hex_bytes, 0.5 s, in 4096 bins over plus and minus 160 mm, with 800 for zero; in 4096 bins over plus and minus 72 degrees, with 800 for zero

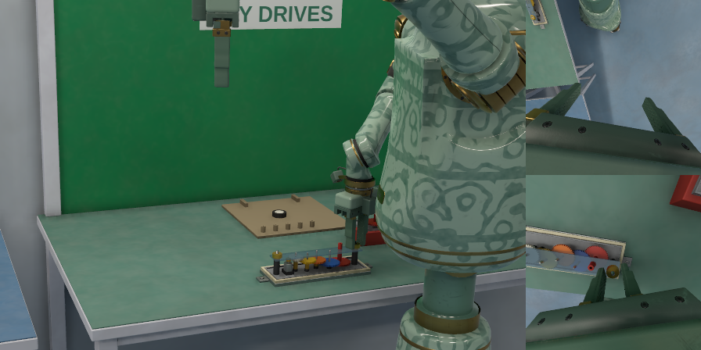R 231 685 1876, 0 100 1, 72 0 70, 28. L -55 213 1311, 0 100 0, 4 0 -100, 110. Base. Camera 1550, 1 27 96, 100 -3 0

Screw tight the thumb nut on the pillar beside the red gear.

7FF7FF7FD7FF8003CDD95800800800800800800000800800800
